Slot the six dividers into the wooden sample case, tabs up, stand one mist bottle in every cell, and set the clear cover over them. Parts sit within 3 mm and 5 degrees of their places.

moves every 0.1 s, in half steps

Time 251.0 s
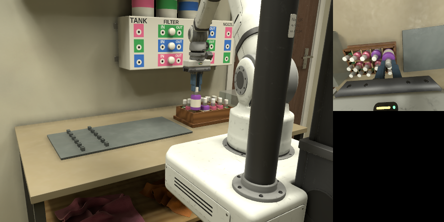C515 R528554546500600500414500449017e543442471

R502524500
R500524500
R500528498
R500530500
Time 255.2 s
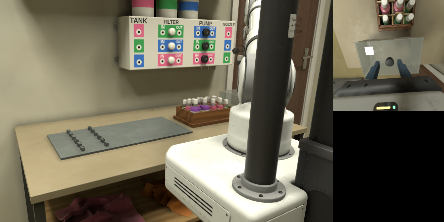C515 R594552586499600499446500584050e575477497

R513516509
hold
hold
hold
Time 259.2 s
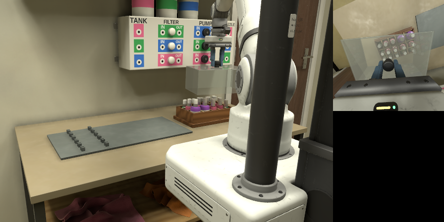C515 R550529569500600501406500465029e553447478

R438512472498464500500
R463518482498482500500
R486514493
hold
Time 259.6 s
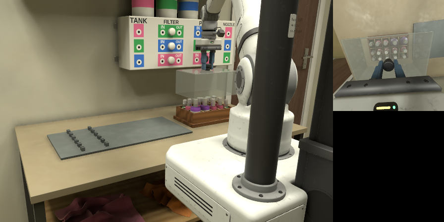C515 R541533565500600500414500449029e549446476

hold
hold
hold
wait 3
R500520498
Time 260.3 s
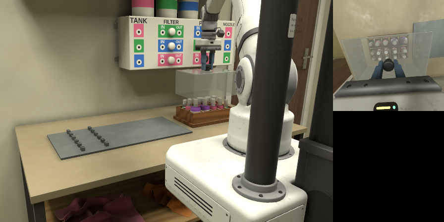C515 R541533565500600500414500449029e549446476

R500544498
R500560498
R500558500
R500548498
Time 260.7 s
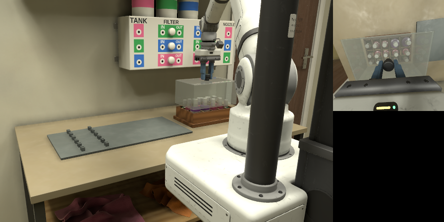C515 R541545565500600500414500449029e549449479

R500534498
R500526498
R500526500
R500528500
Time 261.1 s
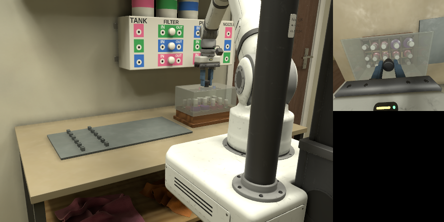C515 R541552565500600500414500449029e549451482

R500528500
R500528498
R500526498
R500520500
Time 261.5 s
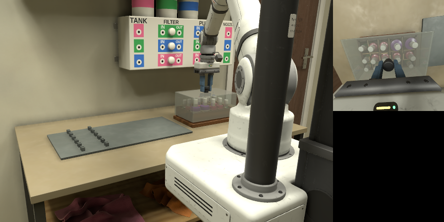C515 R541558565500600500414500449029e548453484

R500512500
hold
hold
hold
R500500498500500500515
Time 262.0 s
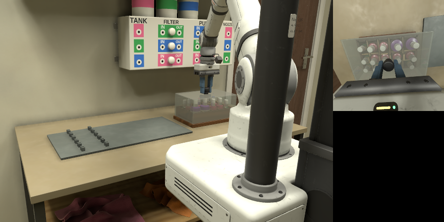C515 R541559565500600500414500449029e548454484

hold
hold
R500500500
hold
hold
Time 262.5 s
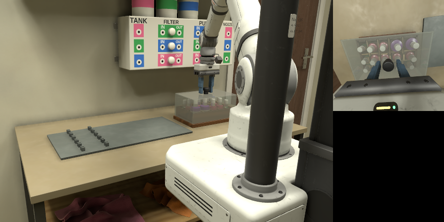C515 R541559564500600500414500449044e548454484

R500476500
R502450498500500500536
R503424482
R503418460
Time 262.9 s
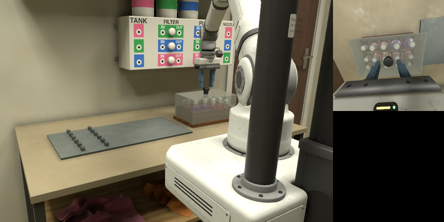C515 R541551563500600500414500449052e549450481

R504430436
R505452422
R505482431
R505504454
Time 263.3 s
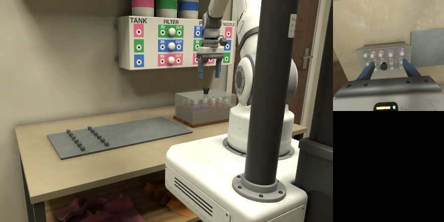C515 R542540550500600500414500449080e550439468

R503512480
hold
R500500498
hold
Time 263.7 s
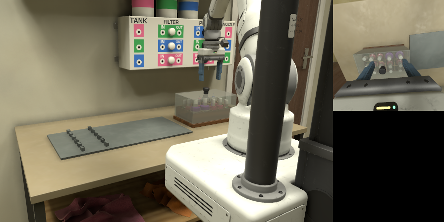C515 R543542547500600500414500449080e550438466

hold
hold
hold
hold
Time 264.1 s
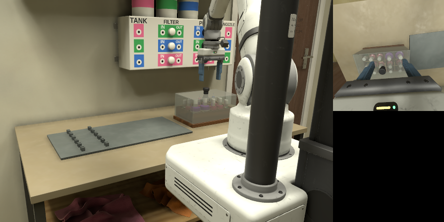C515 R542542547500600500414500449080e550438466

hold
hold
hold
hold
